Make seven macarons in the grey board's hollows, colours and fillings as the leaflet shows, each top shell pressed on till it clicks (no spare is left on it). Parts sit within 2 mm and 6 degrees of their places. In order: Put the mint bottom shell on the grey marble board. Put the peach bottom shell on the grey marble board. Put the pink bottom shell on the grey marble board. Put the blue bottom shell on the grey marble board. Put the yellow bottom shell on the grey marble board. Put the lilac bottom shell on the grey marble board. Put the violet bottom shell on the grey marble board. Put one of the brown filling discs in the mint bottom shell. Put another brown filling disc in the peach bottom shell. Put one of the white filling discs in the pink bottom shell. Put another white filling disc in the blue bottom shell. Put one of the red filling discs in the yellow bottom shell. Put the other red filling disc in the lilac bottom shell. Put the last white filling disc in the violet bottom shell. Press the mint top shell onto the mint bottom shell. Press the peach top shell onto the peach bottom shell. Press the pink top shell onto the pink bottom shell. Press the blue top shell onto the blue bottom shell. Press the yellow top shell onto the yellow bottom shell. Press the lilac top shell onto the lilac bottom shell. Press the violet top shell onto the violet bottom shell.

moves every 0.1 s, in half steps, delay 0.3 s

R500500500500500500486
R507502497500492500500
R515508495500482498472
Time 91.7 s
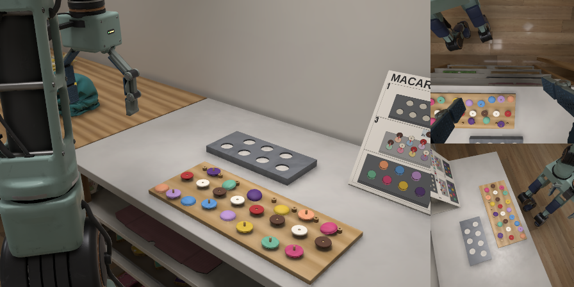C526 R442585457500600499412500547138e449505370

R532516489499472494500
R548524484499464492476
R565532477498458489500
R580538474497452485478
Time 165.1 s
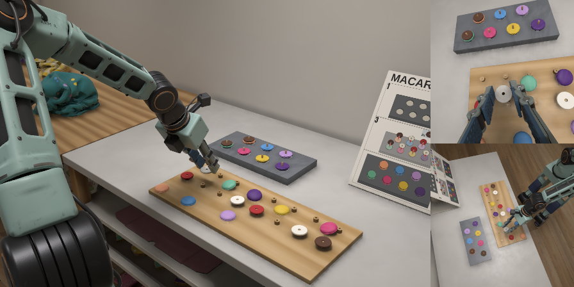C526 R492639501531584544582500442032e420532414

R569500602
R559504590504500499500
R547512569
R526520539
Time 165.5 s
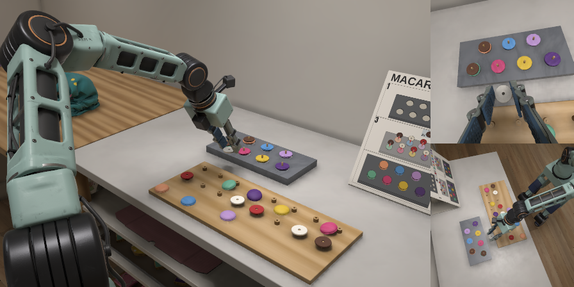C526 R507637523532585543581499441032e427547430

R509526516
hold
R500504502
R500500500
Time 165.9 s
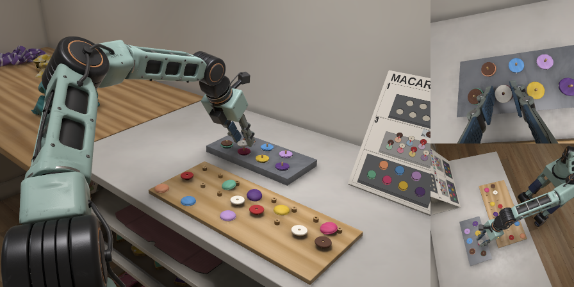C526 R516641535532584543581500441032e439560439

hold
hold
R500502500
R502506500
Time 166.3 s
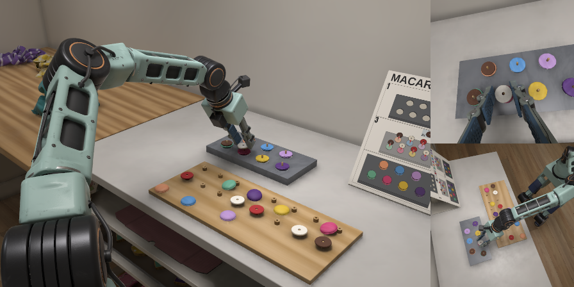C526 R516642536532584544581500441032e439561439

R502510500
R502510500
R502510498
R502510498
R500508498
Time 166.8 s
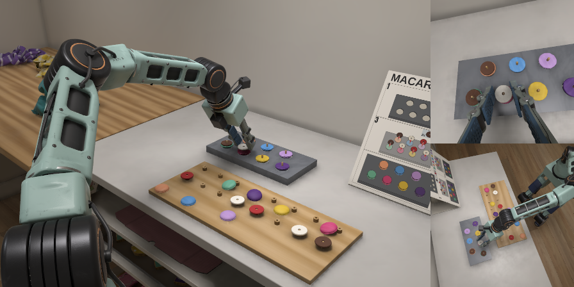C526 R516643536532584544581500441032e439561440

hold
hold
hold
R500502500500500500511
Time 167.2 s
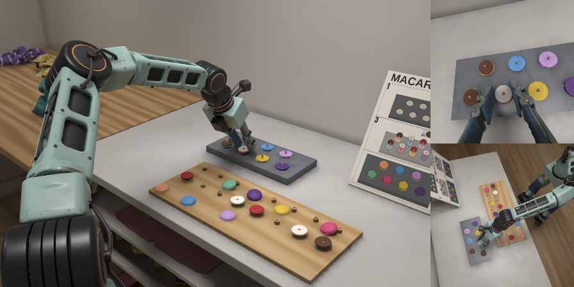C526 R516645536532584544581500441032e439562440

hold
hold
hold
hold
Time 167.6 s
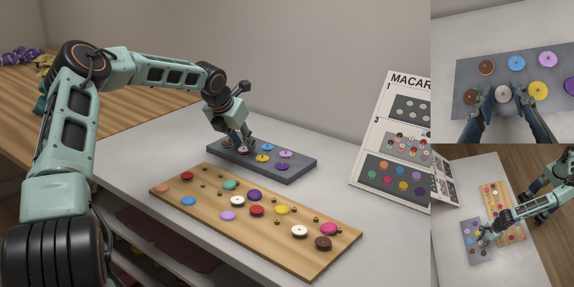C526 R516645535532584544581500441039e439561440

hold
R499480496
R499462484500502500500
R495458450500506500500
R488470417498508500500
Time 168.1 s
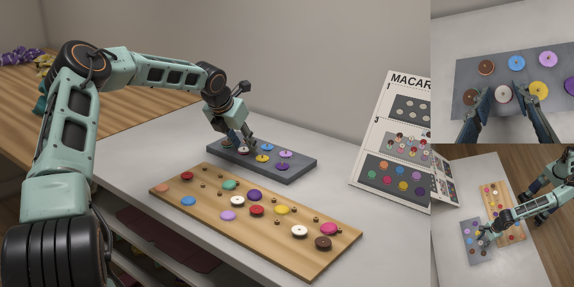C526 R516645535532584544581500441043e439562440

R485482392500508500500
R484494375500510500500
R484500371498512502500
R484502375498512502500
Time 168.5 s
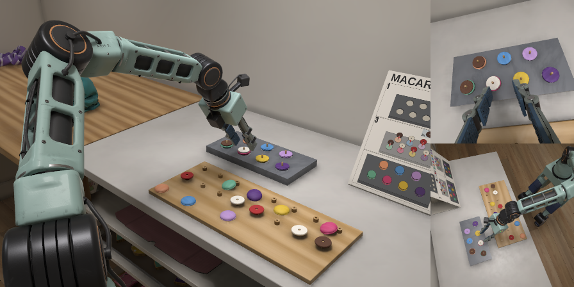C526 R514637523534583543578500438043e434552434

R485504378498510502500
R486504384498510500500
R489508403498510500500
R491512423496508501500
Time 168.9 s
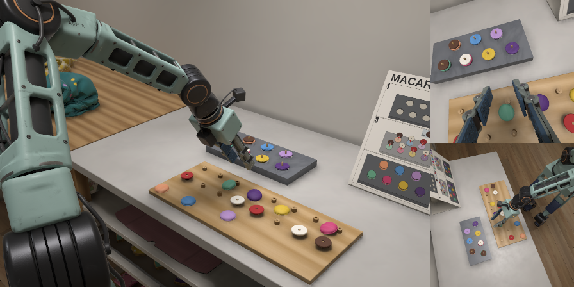C526 R511637495537583541573501432043e427535420

R496520455
R500524480498502500500
R501518494
hold
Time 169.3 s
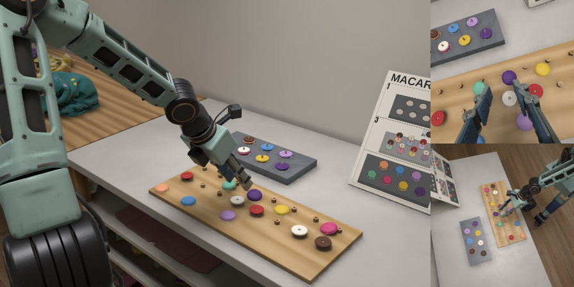C526 R509638476539584538570500428043e428524408

hold
hold
R500510500
R500518500
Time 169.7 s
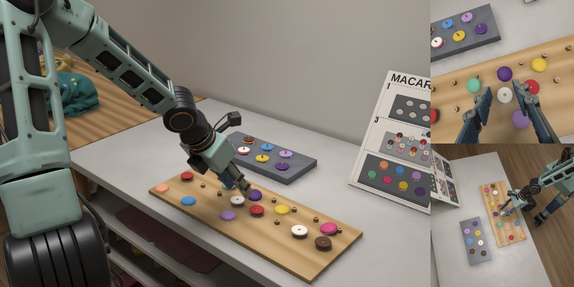C526 R509641474540584538569500428043e431523407

R502522500
R500520500
R500514500
R500508500
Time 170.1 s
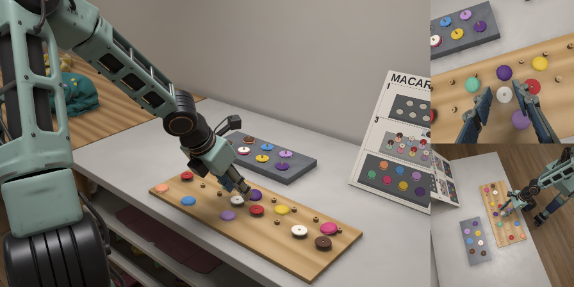C526 R509644474540584538569500428043e433523408

hold
hold
hold
R500500500500500500481
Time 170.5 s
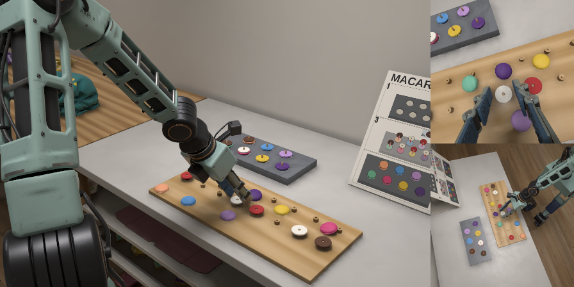C526 R509647474540584537569500428043e437522409

hold
hold
hold
hold
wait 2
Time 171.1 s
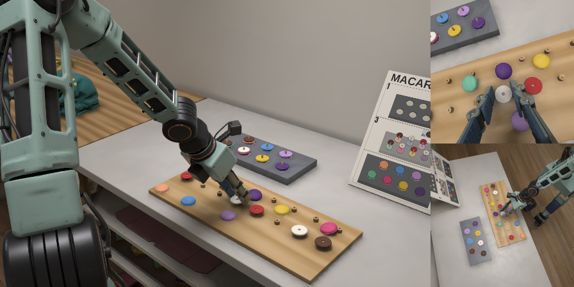C526 R509647474540584538569500428033e438522409

hold
R502480502
R504462511
R511458539
R526464574
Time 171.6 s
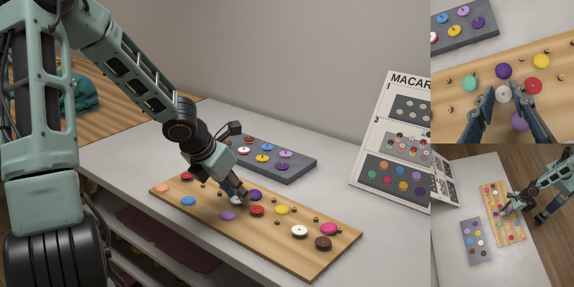C526 R509646474540584537569500428032e438522409

R537476598
R539488611
R542496617
R542500619
